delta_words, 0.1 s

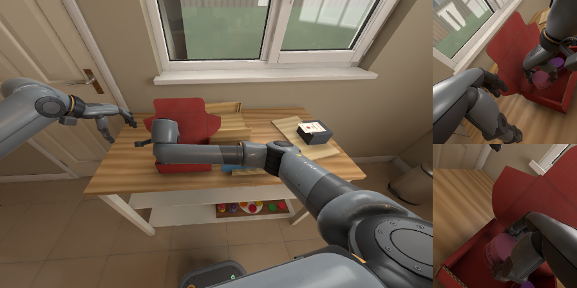R -201 465 442, -3 100 7, -24 -7 97, 52, tips 17 14 123, 27 88 128, 6 78 125, -16 82 121. L -343 340 402, 4 100 7, -50 8 -86, 74, tips 17 -2 124, 28 -92 125, 6 -92 125, -17 -93 121. Base. Camera 565, 0 71 70, 100 0 0

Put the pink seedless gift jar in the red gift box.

R down 34 away 1 tipaway 0 close 15t500515498i502503499m500488497r500500500 L right 0 open 1t500500500i500501500m500500500r500500500 B500500500
